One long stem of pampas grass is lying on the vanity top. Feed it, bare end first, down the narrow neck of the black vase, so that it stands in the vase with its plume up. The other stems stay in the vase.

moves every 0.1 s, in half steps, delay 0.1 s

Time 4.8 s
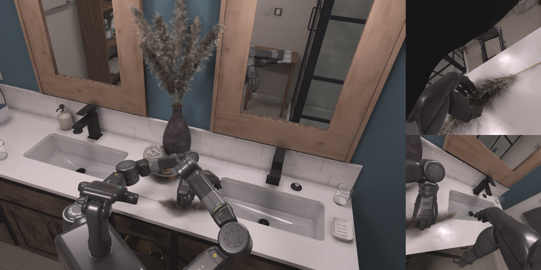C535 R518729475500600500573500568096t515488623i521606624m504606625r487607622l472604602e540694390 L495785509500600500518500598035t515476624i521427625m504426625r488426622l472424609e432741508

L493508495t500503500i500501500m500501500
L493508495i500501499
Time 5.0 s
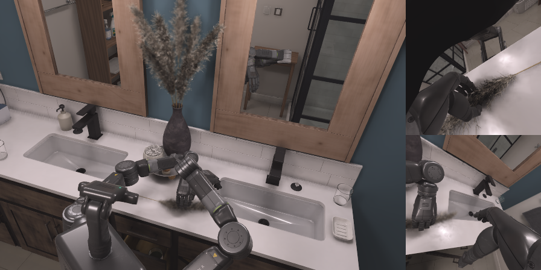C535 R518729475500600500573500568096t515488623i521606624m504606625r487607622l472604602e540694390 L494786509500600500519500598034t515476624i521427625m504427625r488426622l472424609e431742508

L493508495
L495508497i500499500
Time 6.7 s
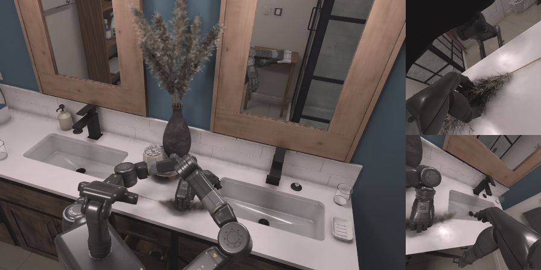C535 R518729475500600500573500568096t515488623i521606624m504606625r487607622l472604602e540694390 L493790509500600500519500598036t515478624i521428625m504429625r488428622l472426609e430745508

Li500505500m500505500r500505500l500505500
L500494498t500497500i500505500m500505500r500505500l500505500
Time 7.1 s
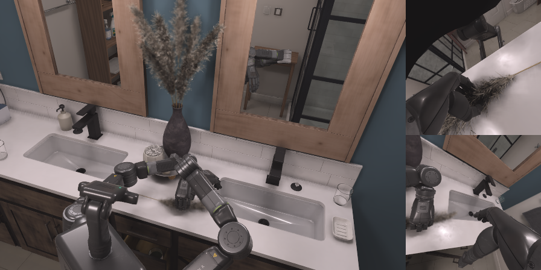C535 R518729475500600500573500568096t515488623i521606624m504606625r487607622l472604602e540694390 L493790509500600500519500598026t516475624i521434625m504435625r488434622l472431609e430744508

Lt500497500i500505500m500505500r500505500l500505500
Lt500497500i500505500m500505500r500505500l500505500
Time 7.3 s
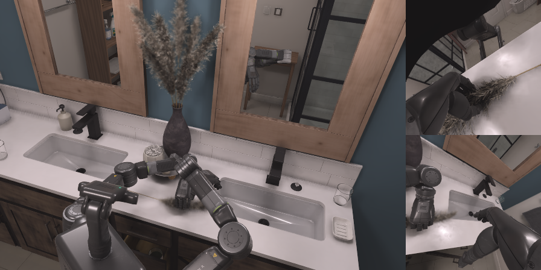C535 R518729475500600500573500568096t515488623i521606624m504606625r487607622l472604602e540694390 L493790509500600500519500598021t515473624i521437625m504438625r488438622l472435609e430744508

Lt500501500i500505500m500501500r500505500l500505500
Lt500496499i500501499r500504500l500505500
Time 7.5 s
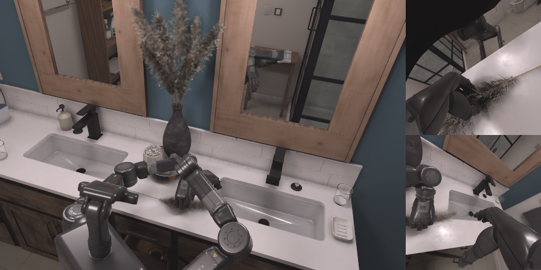C535 R518729475500600500573500568096t515488623i521606624m504606625r487607622l472604602e540694390 L493790509500600500519500598020t515474624i521439626m504439626r488440622l472438609e430744508

Lt501491498i500502499m500501499
Lt501486497i500503498m500502499
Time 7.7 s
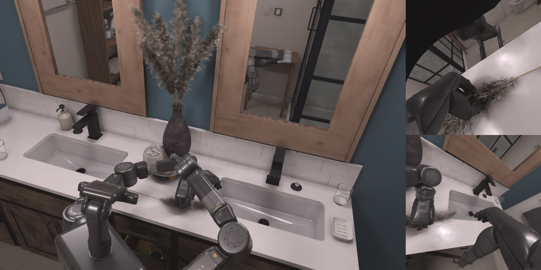C535 R518729475500600500573500568096t515488623i521606624m504606625r487607622l472604602e540694390 L493790509500600500519500598020t515474624i521439625m504439625r487441622l472441609e430744508

L500486498t501488497i500505498r500502499
L499472496t500488497i499507498m500504499l500501500e505482503
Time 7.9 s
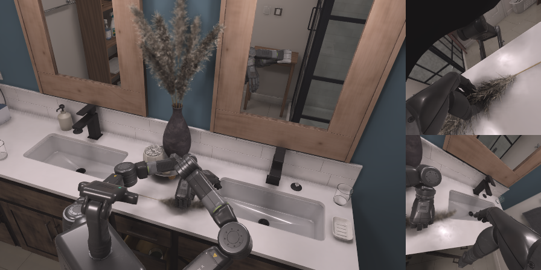C535 R518729475500600500573500568096t515488623i521606624m504606625r487607622l472604602e540694390 L493789509500600500519500598018t516471624i521438625m504439625r487441622l472442609e430744509

L499458496r500503499e501468504
L499452496e503466504
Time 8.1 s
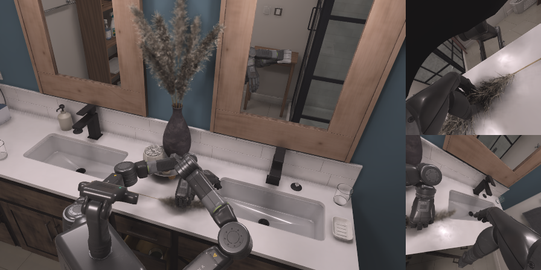C535 R518729475500600500573500568096t515488623i521606624m504606625r487607622l472604602e540694390 L493786509500600500519500598018t516471624i521438625m504439625r487442622l472442609e430741509

L500462498
L500482498
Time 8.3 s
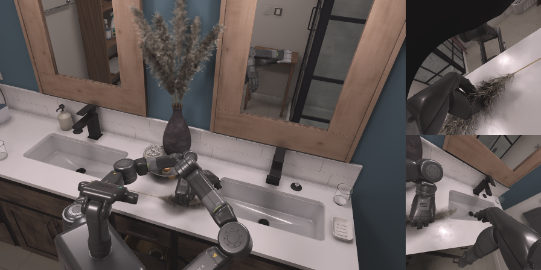C535 R518729475500600500573500568096t515488623i521606624m504606625r487607622l472604602e540694390 L493781509500600500519500598018t516471624i520438625m504440626r487442622l472443609e430738509

hold
hold
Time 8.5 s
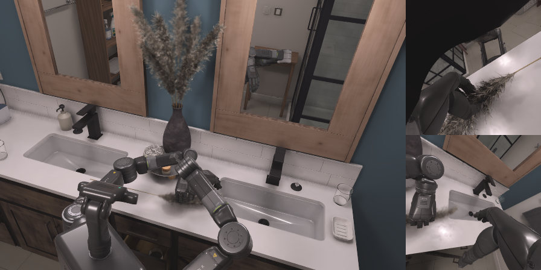C535 R518729475500600500573500568096t515488623i521606624m504606625r487607622l472604602e540694390 L493781509500600500519500598018t516472624i520438625m504440626r487442622l472443609e430738509

E500495
E500478
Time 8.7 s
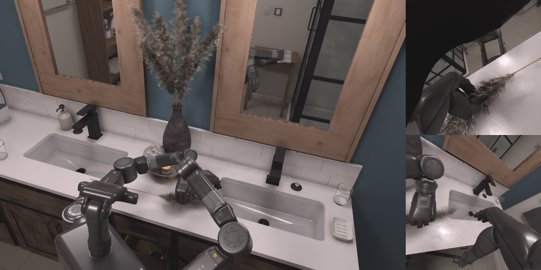C535 R518729475500600500573500568096t515488623i521606624m504606625r487607622l472604602e540694390 L493781509500600500519500598018t516472624i520438625m504440626r487442622l472443609e430738509

E500459
E500449
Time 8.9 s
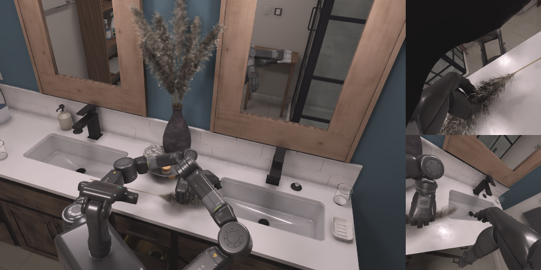C535 R518729475500600500573500568096t515488623i521606624m504606625r487607622l472604602e540694390 L493781509500600500519500598018t516472624i520438625m504440626r487442622l472443609e430738509

Lt499489497 E500460
hold
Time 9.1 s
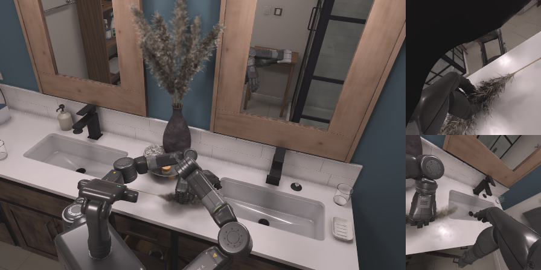C535 R518729475500600500573500568096t515488623i521606624m504606625r487607622l472604602e540694390 L493781509500600500519500598018t516472624i520438625m504440626r487442622l472443609e430738509

hold
hold
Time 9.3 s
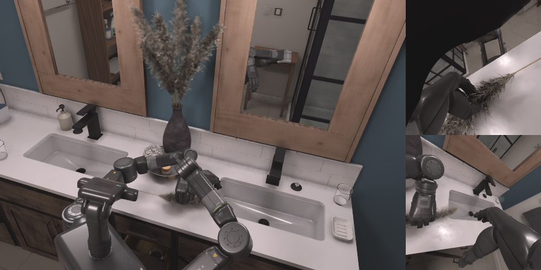C535 R518729475500600500573500568096t515488623i521606624m504606625r487607622l472604602e540694390 L493781509500600500519500598018t515472624i520438625m504440626r487442622l472443609e430738509

hold
hold
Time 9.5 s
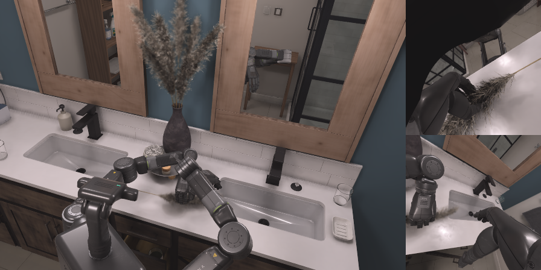C535 R518729475500600500573500568096t515488623i521606624m504606625r487607622l472604602e540694390 L493781509500600500519500598018t515472624i520438625m504440626r487442622l472443609e430738509

hold
L497486496502498498500t498489497
L493472497503498493500
L485450499507496486500
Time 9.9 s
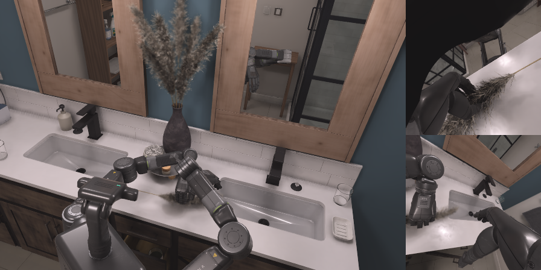C535 R518729475500600500573500568096t515488623i521606624m504606625r487607622l472604602e540694390 L493778509502600501518499598018t515472624i520438625m504440626r487442622l472443609e428737510

L481430498511492482500
L475408499513490475500
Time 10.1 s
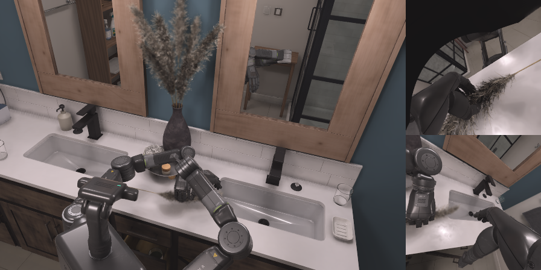C535 R518729475500600500573500568096t515488623i521606624m504606625r487607622l472604602e540694390 L492774509507600504516495599018t515472624i520439625m504440626r487442622l472443609e422735512

L473398499512488471500e431462514
L471390500514488469500e431458510
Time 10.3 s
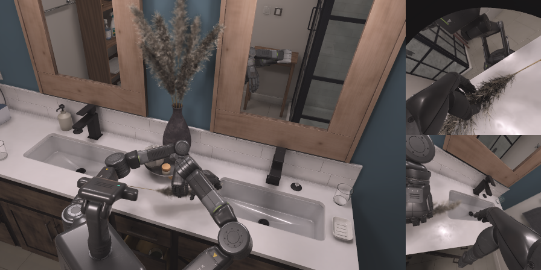C535 R518729475500600500573500568096t515488623i521606624m504606625r487607622l472604602e540694390 L489761510519598510510487599018t515472624i520439625m504440626r487442622l472443609e415731513

L473392497514488471500e438464505
L473394497516488470500e443468501
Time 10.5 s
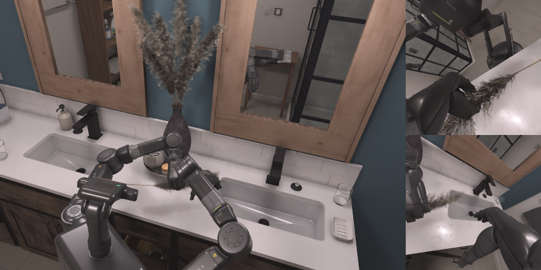C535 R518729475500600500573500568096t515488623i521606624m504606625r487607622l472604602e540694390 L487752510527595515506483598018t515472624i520439625m504440626r487442622l472443609e408727514

L473394499516488470500e447470499
L473394499514488469500e448468496
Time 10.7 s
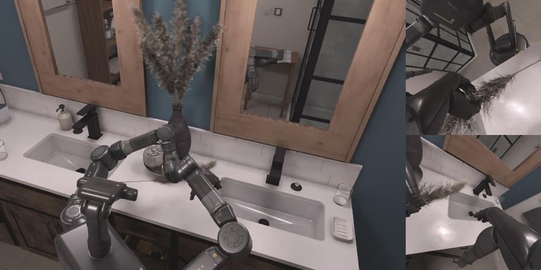C535 R518729475500600500573500568096t515488623i521606624m504606625r487607622l472604602e540694390 L484738511538589524497475597018t515472624i520439625m504440626r487442622l472443609e402724514

L473394499514488469500e454472495
L473396499516488470500
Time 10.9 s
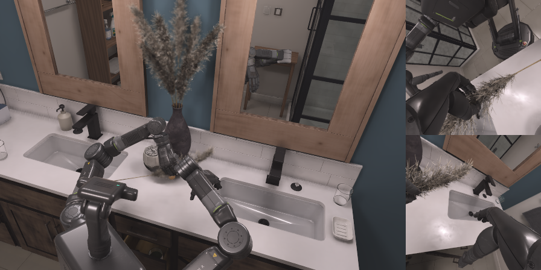C535 R518729475500600500573500568096t515488623i521606624m504606625r487607622l472604602e540694390 L482730511545585528492472596018t515472624i520439625m504440626r487442622l472443609e397721513

L473394499516488468500
L473398497516488468500
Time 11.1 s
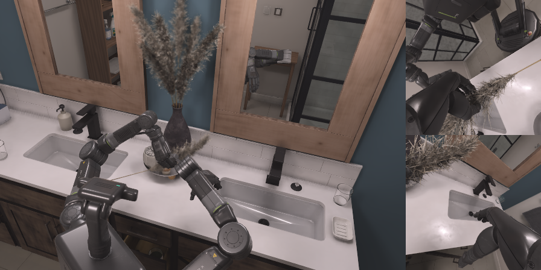C535 R518729475500600500573500568096t515488623i521606624m504606625r487607622l472604602e540694390 L479719512553577536484468593018t515472624i520439625m504440626r487442622l472443609e393718512

L473398497516488470500
L475398499516488470500e476472491
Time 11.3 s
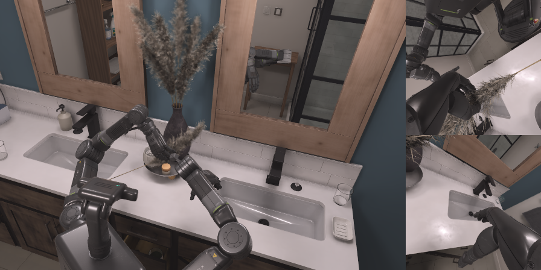C535 R518729475500600500573500568096t515488623i521606624m504606625r487607622l472604602e540694390 L476705512561566544474464590018t515472624i520439625m504440626r487442622l472443609e391716512

L477400499516488468500e476476491
L477402499516488468500e478476490
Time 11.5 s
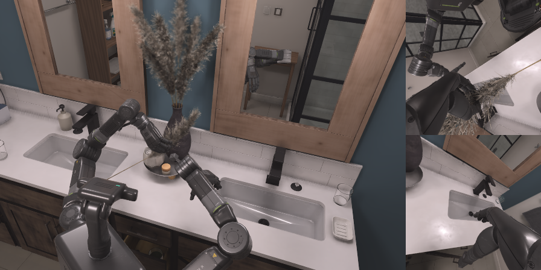C535 R518729475500600500573500568096t515488623i521606624m504606625r487607622l472604602e540694390 L474697512565559549468463587018t515472624i520439625m504440626r487442622l472443609e388713511

L477402499516488468500t497489497i501506498r501503499
L477402499516488468500
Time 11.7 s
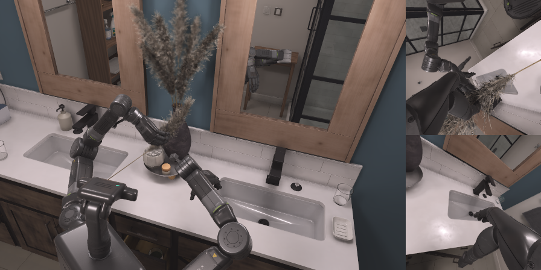C535 R518729475500600500573500568096t515488623i521606624m504606625r487607622l472604602e540694390 L471684513569546556458462583018t515472624i521439625m504440626r487442622l472443609e386711510

L477404499516488470500
L477402499516488470500
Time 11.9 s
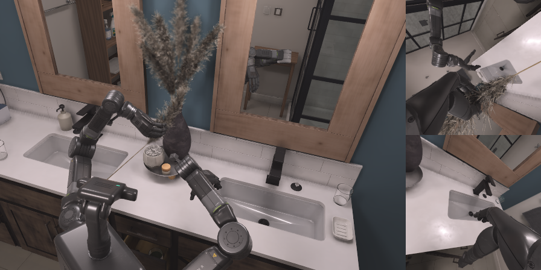C535 R518729475500600500573500568096t515488623i521606624m504606625r487607622l472604602e540694390 L470676513571537560452463580018t514472624i521439625m504440626r488442622l472443609e386709509

L479404498516488468500
L479404498516488468500e492480491
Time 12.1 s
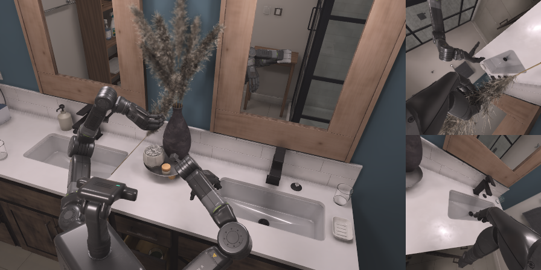C535 R518729475500600500573500568096t515488623i521606624m504606625r487607622l472604602e540694390 L467663514572523566443465574018t514472624i522439625m504440626r488442622l472443609e385707508

L479404498516488468500e492476489
L479406498516488468500
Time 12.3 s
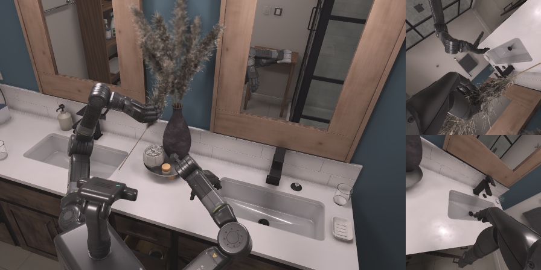C535 R518729475500600500573500568096t515488623i521606624m504606625r487607622l472604602e540694390 L465655514571514569438467571018t514472624i522439625m504440626r488442622l472443609e385704507

L479408498516488468500
L481406498516488468500
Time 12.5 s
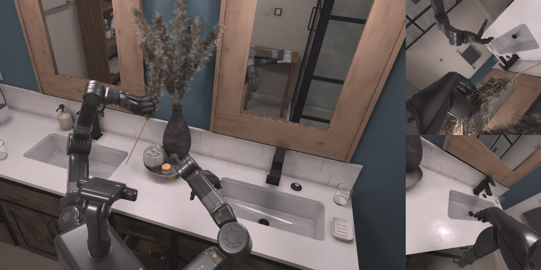C535 R518729475500600500573500568096t515488623i521606624m504606625r487607622l472604602e540694390 L462642515568499573429472565018t514472624i522439625m504440626r488442622l472443609e385702506

L482406500518488470500t499488497i499505499
L482406500518488468500
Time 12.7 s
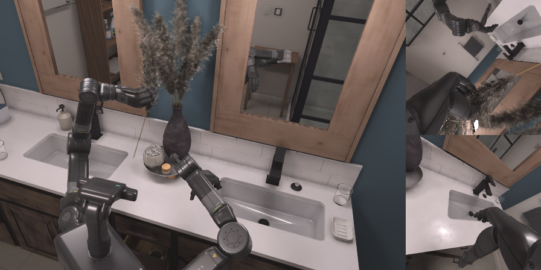C535 R518729475500600500573500568096t515488623i521606624m504606625r487607622l472604602e540694390 L461635515565490575425475561018t514472624i522439625m504440626r488442622l472443609e386699506

L481408498516488468500
L481408498516486468500e504478491
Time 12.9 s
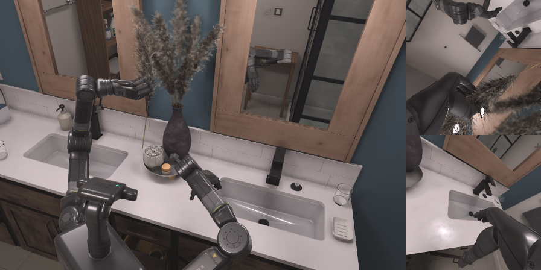C535 R518729475500600500573500568096t515488623i521606624m504606625r487607622l472604602e540694390 L458622516558476577419482556018t514472624i521439626m504440626r488442622l472443609e388697505

L482410500516486468500
L482408500518488468500
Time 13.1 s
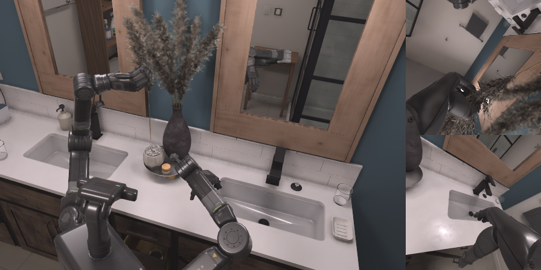C535 R518729475500600500573500568096t515488623i521606624m504606625r487607622l472604602e540694390 L456612516551465579414489550018t514472624i521439626m504440626r488442622l472443609e388694504

L484412499516488470500
L485418499515488472500
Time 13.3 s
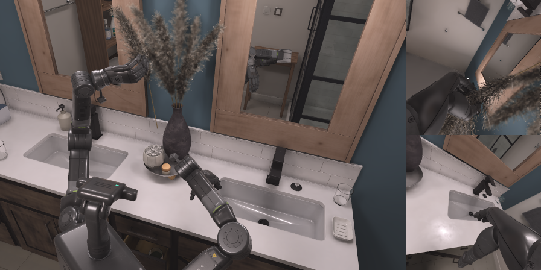C535 R518729475500600500573500568096t515488623i521606624m504606625r487607622l472604602e540694390 L454605516545457578412494547018t514472624i521439626m504440626r488442622l472443609e391692503

L487426498513490475500
L491444498512492479500
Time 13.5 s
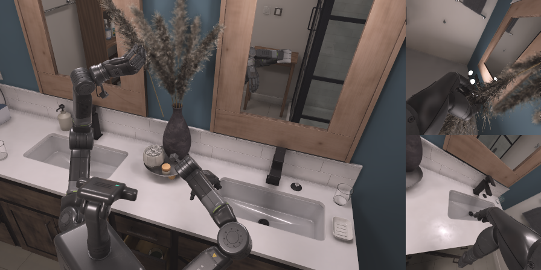C535 R518729475500600500573500568096t515488623i521606624m504606625r487607622l472604602e540694390 L453596517538450578410500544018t514472624i521439626m504440626r488442622l472443609e393689502

L493464497507496486500
hold
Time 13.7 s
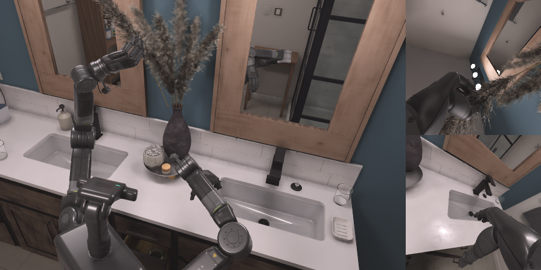C535 R518729475500600500573500568096t515488623i521606624m504606625r487607622l472604602e540694390 L451591517532444577409505541018t514472624i521439626m504440626r488442622l472443609e394688502

L497494496
L499498496502498500500
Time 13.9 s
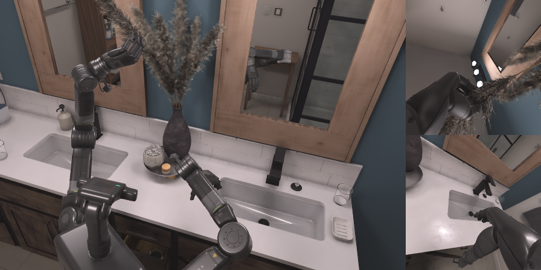C535 R518729475500600500573500568096t515488623i521606624m504606625r487607622l472604602e540694390 L451590517531444576409506542018t514472624i521439626m504440626r488442622l472443609e394688501

hold
hold
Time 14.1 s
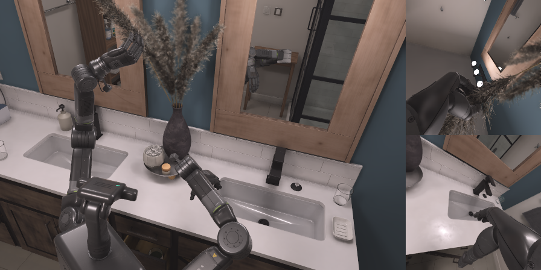C535 R518729475500600500573500568096t515488623i521606624m504606625r487607622l472604602e540694390 L451590517531443576409506541018t514472624i521439626m504440626r488442622l472443609e394688502

Lt500488497
hold
